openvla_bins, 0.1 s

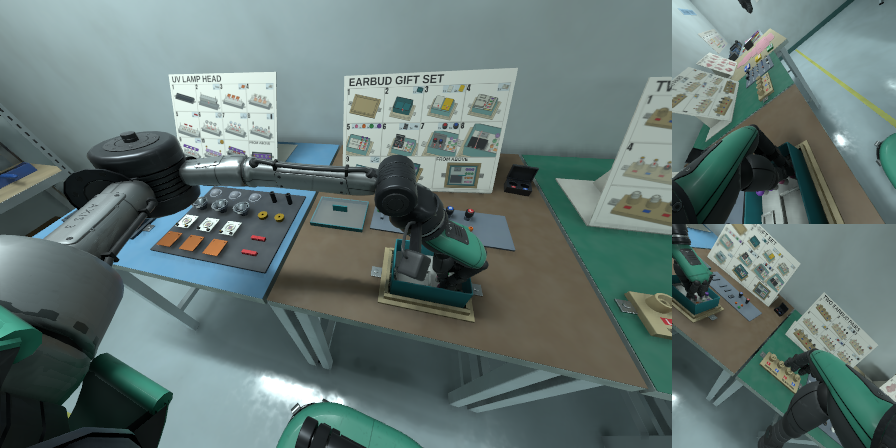R 484 137 84, 8 69 72, 15 -72 67, 96, tips 15 -12 123, 21 106 124, 4 106 125, -13 107 122, -28 104 102. L 192 103 394, 9 69 72, -98 -5 17, 0, tips 8 -47 123, 18 -44 123, 6 -44 66, -10 -41 60, -21 -41 54. Base. Camera 426, -8 -69 -72

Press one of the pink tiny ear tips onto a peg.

128 128 128 128 128 128 255 128 128 128 128 128 128 128 128 128 128 128 128 128 128 128 128 126 126 128 128 128 0 128 127 128 128 129 128 128 128 128 128 128 128 128 128 128 128 128 128
